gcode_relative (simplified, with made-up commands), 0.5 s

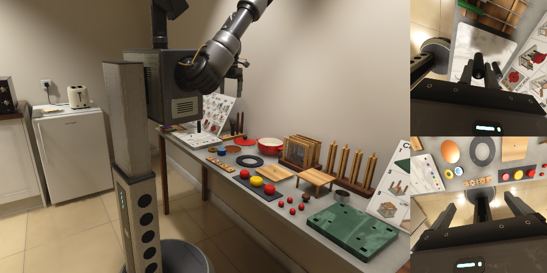R 381 -60 382, 0 0 -100, 0 -100 0, 110. L 446 458 163, 0 -1 -100, 100 0 0, 24. Base. Camera -449 -950 587, 57 75 -33, 80 -61 0

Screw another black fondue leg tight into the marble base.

T2 G91 G1 X-7.9 Y9.3 Z-48.6 A0.0 B0.1 C8.1 S0.2
